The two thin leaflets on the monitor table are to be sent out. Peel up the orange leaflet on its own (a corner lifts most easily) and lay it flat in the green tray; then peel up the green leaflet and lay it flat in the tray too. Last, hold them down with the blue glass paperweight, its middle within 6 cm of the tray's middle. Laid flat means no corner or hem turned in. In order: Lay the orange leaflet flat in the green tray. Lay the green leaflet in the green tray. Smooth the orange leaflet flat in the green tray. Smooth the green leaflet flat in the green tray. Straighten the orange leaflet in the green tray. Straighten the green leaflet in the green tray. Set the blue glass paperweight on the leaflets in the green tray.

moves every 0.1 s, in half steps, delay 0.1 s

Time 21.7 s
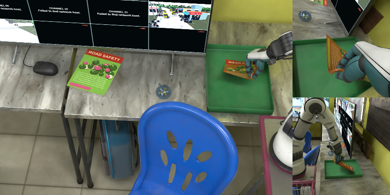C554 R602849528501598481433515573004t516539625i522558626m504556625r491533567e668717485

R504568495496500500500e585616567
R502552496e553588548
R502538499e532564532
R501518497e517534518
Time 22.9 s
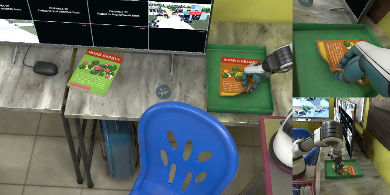C554 R603867527501597478433517573015t517533625i521563626m504562625r491533567e690746502

Rt499481500i500506500m500509501
Ri500506499m500510501
Rt499492499i500507499m500510500
Ri500509500m500510500
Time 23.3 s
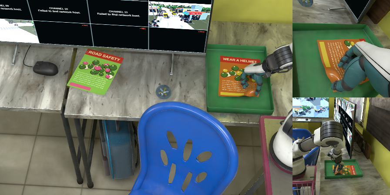C554 R603867527501597478433517573046t516511625i521571626m504573625r491533567e690746502

Ri500511500m500510500
Ri500509500
hold
hold
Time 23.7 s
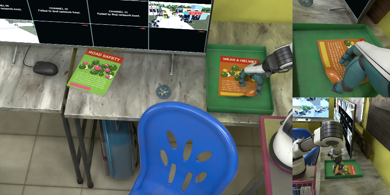C554 R603867527501597478433517573059t516510624i521583626m504584625r491533567e690746502

hold
R499480498
R495462499503502501500
R485438497503504501500
R471422498502504499500
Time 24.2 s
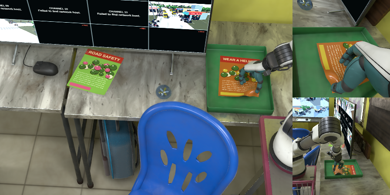C554 R602862527500598479434516573060t516510624i521584626m504585625r491533567e687742500

R446414499502506499500
R427424501503508501500
R408444500504508500500
R398466499504506500500e448502542
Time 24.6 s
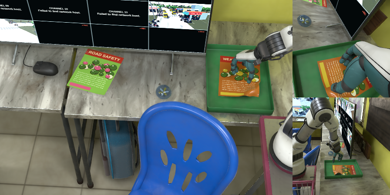C554 R589846528500598480438515577060t516510624i521584626m504585625r491533567e670722492

R392484500504506500500e451524567
R387492501505506501500e437532578
R389496500505506501500e425532574
R386496499505506501500e415530568
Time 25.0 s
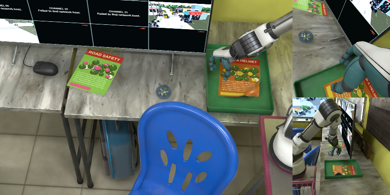C554 R565843528500599484441513580060t516510624i521584626m504585625r491533567e657724503

R389498500506506499500e407528559
R389498500506506499500
R386498499505506501500
R386496499505506501500
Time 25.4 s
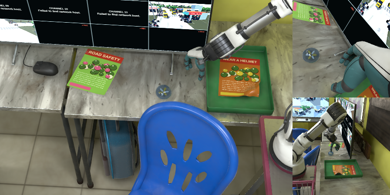C554 R541844528500599487445511583060t516510624i521584626m504585625r491533567e638730516

R387496501507506500500
R384496500507506500500
R389498500504506500500
R389496500504506500500
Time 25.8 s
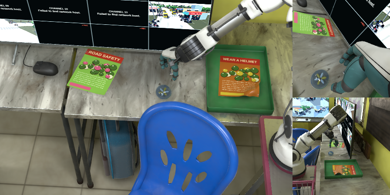C554 R517844529499600491449508586060t516510624i521584626m504585625r491533567e616736522

R386496499507506500500
R386496499507504500500
R387498501507504500500
R385498502505506501500
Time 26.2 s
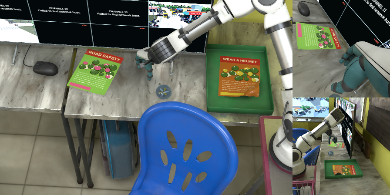C554 R493844530500600494452505588060t516510624i521584626m504585625r491533567e595744523

R389498500505506501500
R389496500505506501500
R386500499507506500500
R392506500507506500500
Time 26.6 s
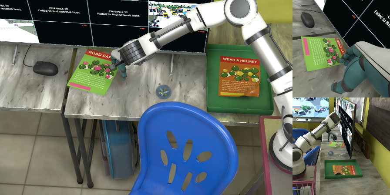C554 R465844530500600498457502590060t516510624i521584626m504585625r491533567e569758518

R407520499505504501500
R424532500e430558467
R450534501
R472528500
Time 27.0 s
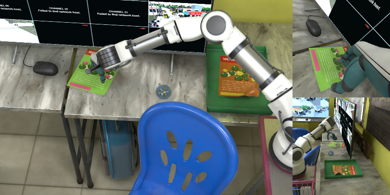C554 R449851530500600500458500591060t516510624i521584626m504585625r491533567e554770511

R491514501
hold
hold
hold
hold
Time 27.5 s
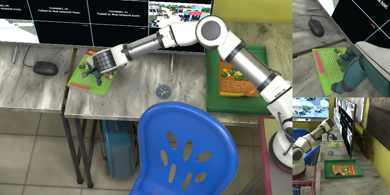C554 R447853530500600500458500591060t516510624i521584626m504585625r491533567e553772511

R502496499
hold
R502494499
R502494499
hold
R502496499
hold
R502504499
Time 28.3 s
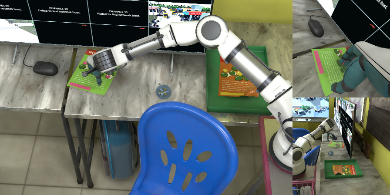C554 R447853531500600500458499591060t516510624i521584626m504585625r491533567e553772511

R504518500
R506536499500498500500
R509552499500496500500
R507558500
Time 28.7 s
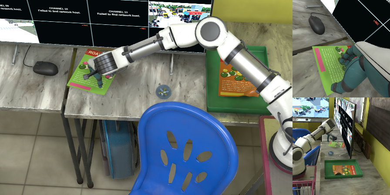C554 R448859531500600500458500591060t516510624i521584626m504585625r491533567e553774512

R505550501
R503536498
R503526498
R503516498
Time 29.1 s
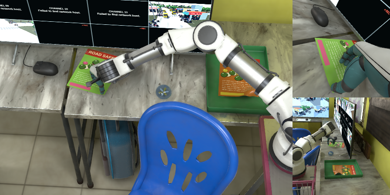C554 R449869531500600500457500590060t516510624i521584626m504585625r491533567e552780513

R502504499
R502500499500498500500
hold
hold
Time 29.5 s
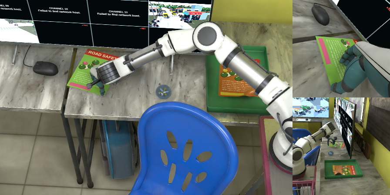C554 R449870531500600500456499590060t516509624i521584626m504584625r491533567e552781513

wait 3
Rt500510500i500490500m500490500
hold
hold
Rt501509500
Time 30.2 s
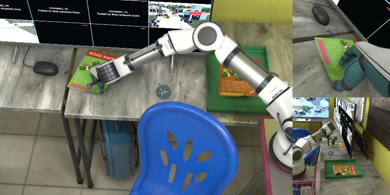C554 R449870531499600500456499590045t516516624i521576626m504576625r491533567e552781514

Rt501510500
Rt501511499
R502502499t501508499
Rt500502499
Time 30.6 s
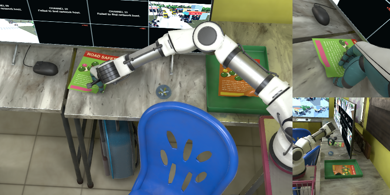C554 R449870531499600500456500590033t517526624i521574626m504574625r491533567e552781514

Rt499495500
Rt499493501
hold
Rt500494501
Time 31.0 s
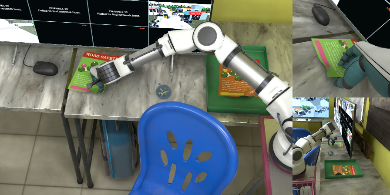C554 R449870531499600501456499590036t516523624i521573625m504574625r491533567e552781514

Rt500491501
Rt500488500
Rt500488500
hold
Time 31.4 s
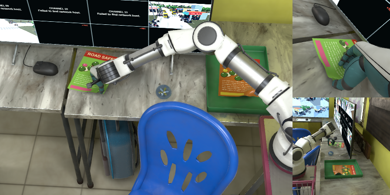C554 R449870531499600500456500590044t516515625i521573626m504574625r491533567e552781514

Rt500502500
Rt500507500
Rt500514500i501493500m499493501
Rt497517501i501494501m499493502
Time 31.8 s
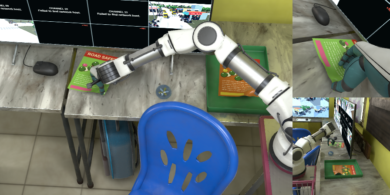C554 R449870531499600500456499590045t516514625i521573626m504574625r491533567e552781514

Rt495517500i501494500m499493501
Rt494518499i500494501m500493501
Rt496523496i500494500m501492500
Rt501523496i500494500m501492501
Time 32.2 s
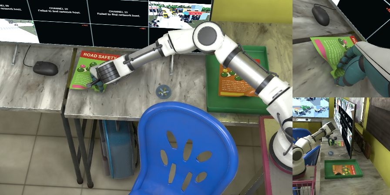C554 R448870531499600501456499590025t512527626i522565627m503569628r491533567e552781513

Rt504512498i499492499m501491500
Rt505503499m501490498
Rt503498500
Rm500495499
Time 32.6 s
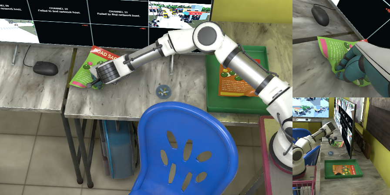C554 R449870532499600501456499590005t516539624i521556626m504561627r491533567e552781513

hold
hold
hold
Rm501498500
R502500496m501496500
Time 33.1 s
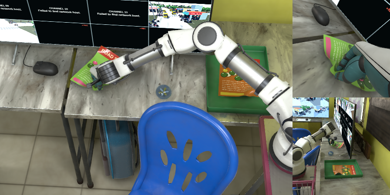C554 R449870532500600501456499590005t517537625i521556626m504558626r491533567e552781513

R502490496m500495499e497492495
R502474496
R502450496
R503430498
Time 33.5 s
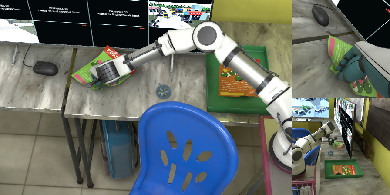C554 R449868531500600501456499590002t516538624i521556626m504554625r491533567e552779513

R502412499
R502402499
R505398497e515450489
R510396497
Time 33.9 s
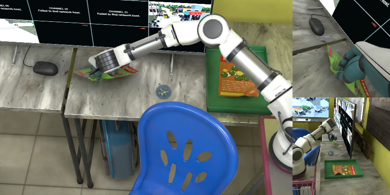C554 R449849531499600500456499590002t516538624i521556626m504554625r491533567e556768512

R515398498
R521402500
R521414497
R521428497e521460492
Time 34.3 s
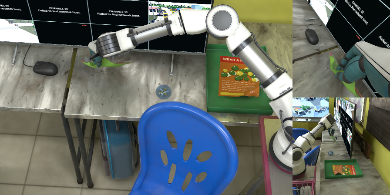C554 R451831531499600500456499590002t516538624i521556626m504554625r491533567e560760512

R517446497
R514462496
R508482498
hold
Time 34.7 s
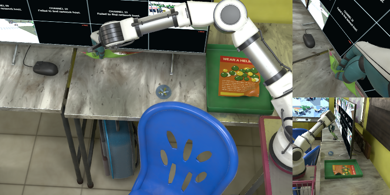C554 R455820531499600500456499590002t516538624i521556626m504554625r491533567e565753511

hold
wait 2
R503496498
R510490497
R520480498500498500500
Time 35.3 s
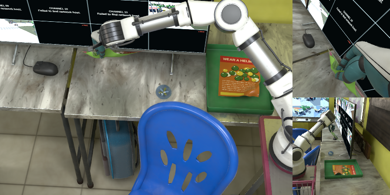C554 R455819531500600500456500590002t516538624i521556626m504554625r491533567e565752511

R537468497500494500500
R557458495500490500500
R578450494500488500500
R591452494500486500500
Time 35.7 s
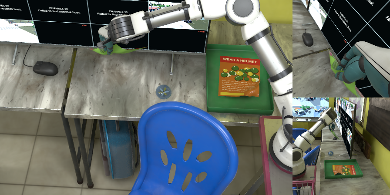C554 R464813531499600501451499587002t516538624i521556626m504554625r491533567e573747513

R603458494500486500500e603440507
R607466493500484500500e609442501
R609476492499484498500e610452499
R614486494499484498500
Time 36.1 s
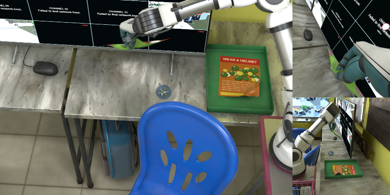C554 R488806529499600501441499581002t516538624i521556626m504554625r491533567e600731514

R613490492499486498500
R614494494499486498500
R613496495497486499500
R612496493497486499500
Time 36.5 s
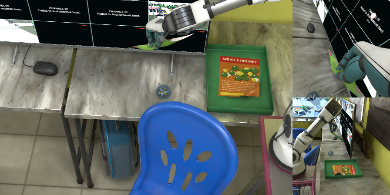C554 R511805528500600501433499574002t516538624i521556626m504554625r491533567e624725511

R614496494500484500500
R612496493500484500500
R615498496499486498500
R614500497499486498500
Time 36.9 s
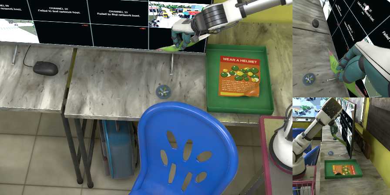C554 R532805527499600501426499567002t516538624i521556626m504554625r491533567e643724508

R612502502497484499500
R611504508497484499500
R610508515500486500500e621566490
R610514522500486500500
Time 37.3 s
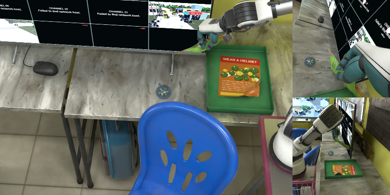C554 R555806528500600500419500559002t516538624i521556626m504554625r491533567e668730503

R604520532499484498500
R598526538499484498500
R597538536500486500500
R590552524500490500500
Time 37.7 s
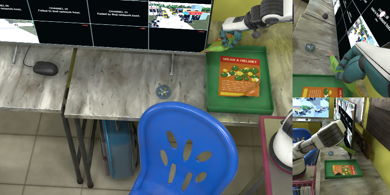C554 R576811536500600500413500550002t516538624i521556626m504554625r491533567e692747501

R579566505499494498500
R564578486499496498500
R552588474
R546592471e531526473
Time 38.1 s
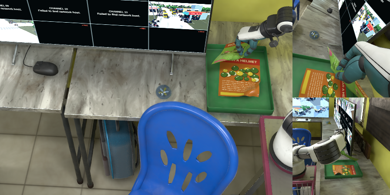C554 R592827536500600500411500545002t516538624i521556626m504554625r491533567e706761495

R538590474e515500478
R528586481e497478488
R522586485e489484504
R515582489e486496520
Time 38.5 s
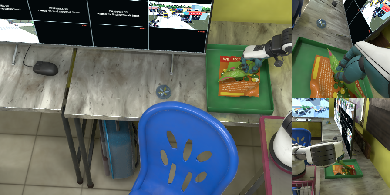C554 R599847532500600500411500546002t516538624i521556626m504554625r491533567e710763491

R511578491e487510529
R508572493e489520532
R506558494e491520528
R502542496e490514522
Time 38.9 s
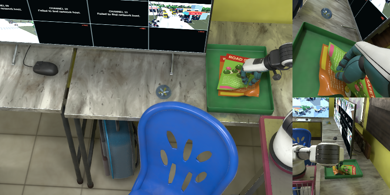C554 R601863530500600499411500545002t516538624i521556626m504553625r491533567e707765496

R503524498e490506515
R502508499e495500507
Re498498504
hold
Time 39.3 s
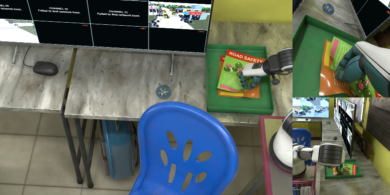C554 R601868530500600500411500546002t516538624i521556626m504553625r491533567e706767499

hold
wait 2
R501498497
hold
hold
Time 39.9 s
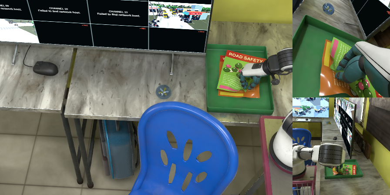C554 R601868530500600500411500546002t516538624i521556626m504553625r491533567e706767499

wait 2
R501498497501498502500
R501498497501496502500
R501498497500494500500
R501498497500494500500
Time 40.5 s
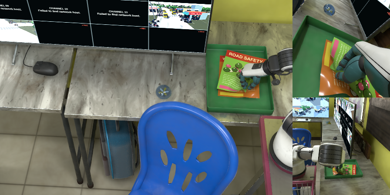C554 R601868530500600500410500544002t516538624i521556626m504553625r491533567e706767499

R501498497500494500500
R501498497500494500500
R501498497500494500500
R501498497500494500500
